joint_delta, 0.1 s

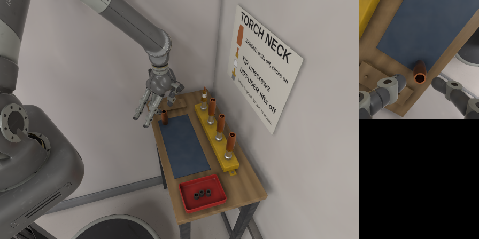R joints -49 56 -47 111 48 51 129, 550 101 968, -1 0 -100, -100 -4 1, 39, tips 0 -33 176, 30 124 157, 0 30 178, -30 125 157. Torso joints 938. Base. Camera 126 -442 1611, 47 50 -73, 71 -71 -3

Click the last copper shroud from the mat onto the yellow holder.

R497501504502505496501500t500500500i500500500m500500500r500500500 B500500500
